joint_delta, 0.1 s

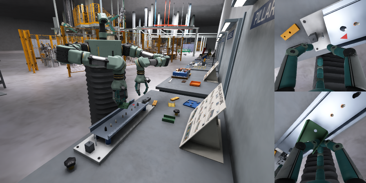R joints 90 22 -100 91 -119 95 -10, 521 -78 155, 0 0 -100, -64 -77 0, 0, tips 0 -9 146, 4 5 145, -7 5 144. L joints 73 42 -86 127 -142 112 -2, 380 166 131, 0 0 -100, 64 -77 0, 44, tips 0 30 147, 26 -15 147, -26 -15 147. Torso joints 448. Base. Camera 1225 -377 492, -81 49 -33, 52 86 1

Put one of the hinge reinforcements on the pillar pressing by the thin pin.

R501501501503500500502522t500523486i476483478m524485481 L500500500502499501502501t500500500i500500500m500500500 B503524459
